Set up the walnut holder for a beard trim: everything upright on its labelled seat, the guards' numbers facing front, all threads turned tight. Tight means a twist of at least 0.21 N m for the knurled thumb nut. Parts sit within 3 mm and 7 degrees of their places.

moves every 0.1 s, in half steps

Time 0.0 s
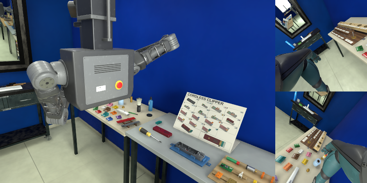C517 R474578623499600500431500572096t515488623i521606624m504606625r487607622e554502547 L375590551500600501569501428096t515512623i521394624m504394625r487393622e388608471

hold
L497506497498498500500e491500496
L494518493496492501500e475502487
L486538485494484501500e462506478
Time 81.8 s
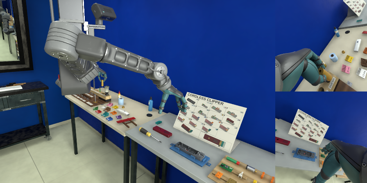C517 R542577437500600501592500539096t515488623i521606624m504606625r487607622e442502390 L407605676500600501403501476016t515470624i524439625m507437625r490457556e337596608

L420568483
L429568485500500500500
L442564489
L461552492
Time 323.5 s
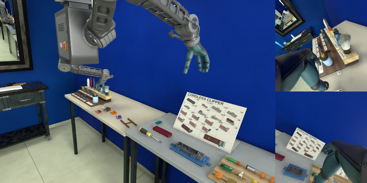C517 R567531451500600501583500556096t515488623i521606624m504606625r487607622e479457386 L413628651503600499580497440037t515489624i515417625m506456574r490459566e350553599

L560566437472496521500e593554495
L560564437474496520500
L560564439474496520500
L556564440474496520500
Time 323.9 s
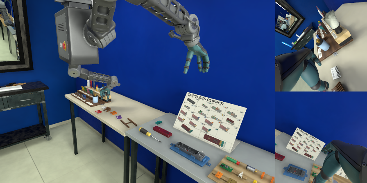C517 R567531451500600501583500556096t515488623i521606624m504606625r487607622e479457386 L424642637488597480582498443037t515489624i515417625m506456574r490459566e370563597

L550562450477498517500
L538558461483498514500
L523544474490498509500
L509528488497500505500
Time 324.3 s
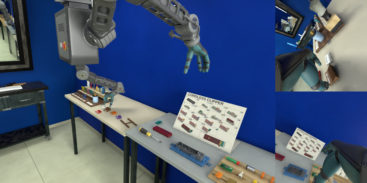C517 R567531451500600501583500556096t515488623i521606624m504606625r487607622e479457386 L431652629480593469583499444037t515489624i515417625m506456574r490459566e387567594

L502514498
L500504500500500500500
hold
hold
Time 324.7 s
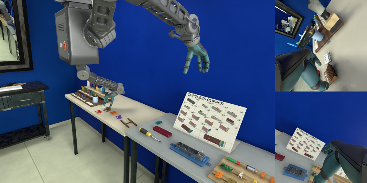C517 R567531451500600501583500556096t515488623i521606624m504606625r487607622e479457386 L431653629479593469583500444037t515489624i515417625m506456574r490459566e389568594

hold
L500502500
L500510500
L502520500500502498500
L502532500
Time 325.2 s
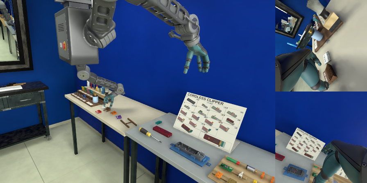C517 R567531451500600501583500556096t515488623i521606624m504606625r487607622e479457386 L431655629480593469583499444037t515489624i515417625m506456574r490459566e390568593

L502538502
L502534500
L500524500
L498512500
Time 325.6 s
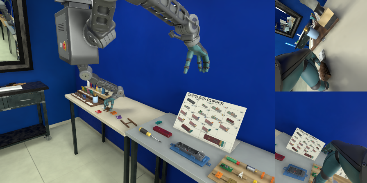C517 R567531451500600501583500556096t515488623i521606624m504606625r487607622e479457386 L432662629480593469583499444037t515489624i515417625m506456574r490459566e395568592

hold
hold
L500500500
Lt500495500i500506500
Li500510500
